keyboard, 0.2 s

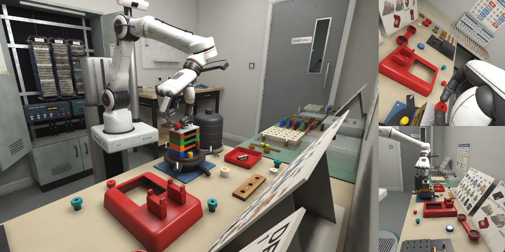R -42 190 640, -3 100 -2, -75 -3 -66, 8, tips 25 46 155, 26 87 157, 9 64 91, -14 60 81, -31 58 74. Base. Camera 361, 0 29 96, 100 -1 0

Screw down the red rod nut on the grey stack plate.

> d1 w1 e21 x8 thumb 0 1 0 index 0 -1 -1
